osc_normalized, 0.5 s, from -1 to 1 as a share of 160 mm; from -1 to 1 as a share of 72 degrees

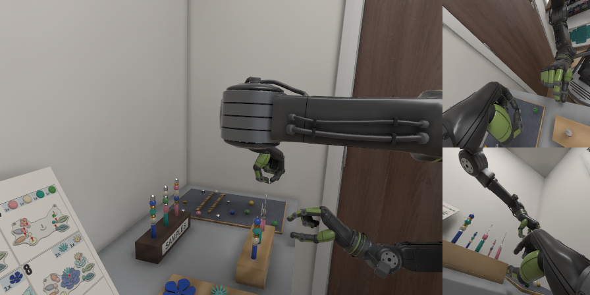R 415 157 59, 69 68 -26, 31 5 95, 15, tips 15 26 125, 15 68 125, 7 43 74, -10 40 66, -22 39 60. L 518 158 145, 0 1 -100, 4 100 1, 1, tips 18 -34 106, 18 -56 109, 6 -44 65, -10 -42 58, -21 -41 52. Base. Camera -19 677 404, 82 -54 -21, -54 -84 3

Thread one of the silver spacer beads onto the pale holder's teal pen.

[0.000, 0.000, 0.000, 0.000, 0.000, 0.000, 0.70, 0.000, 0.000, 0.000, 0.000, 0.000, 0.000, 0.000, 0.000, 0.000, 0.000, 0.000, 0.000, 0.000, 0.000, 0.000, -0.402, 0.466, 0.177, -0.007, 0.003, -0.267, 1.00, 0.000, 0.000, 0.000, 0.000, 0.000, 0.000, 0.000, 0.000, 0.000, 0.000, 0.000, 0.000, 0.000, 0.000, 0.000, 0.000, 0.000, 0.000]
